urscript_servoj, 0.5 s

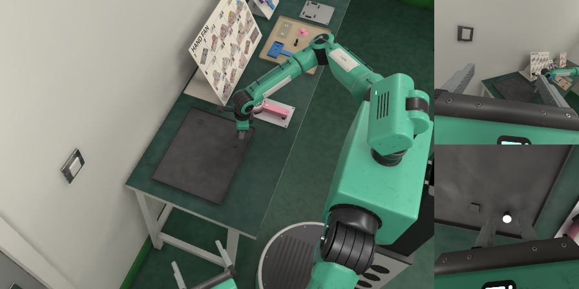R joints 64 51 -91 101 69 -74 -150, 536 -274 34, -1 -1 -100, 41 -91 0, 39. L joints 3 37 52 130 -74 80 -15, 417 418 475, 73 -68 -7, -67 -73 13, 110. Torso joints 716. Base. Camera 252 718 1526, 20 -50 -84, -92 -38 1
servoj([1.1174, 0.8833, -1.5831, 1.7678, 1.2082, -1.2856, -2.6264]) # right
rq_move(165) # right
servoj([0.0501, 0.6384, 0.9163, 2.2619, -1.2836, 1.4002, -0.2625]) # left
rq_move(0) # left
set_torso([0.716])
set_base([0.000, 0.000, 0.0000])

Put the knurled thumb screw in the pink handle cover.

servoj([1.1266, 0.8795, -1.6083, 1.7610, 1.2080, -1.2655, -2.6226]) # right
servoj([0.0508, 0.6395, 0.9163, 2.2620, -1.2833, 1.4000, -0.2614]) # left
set_base([0.000, 0.000, -0.0005])
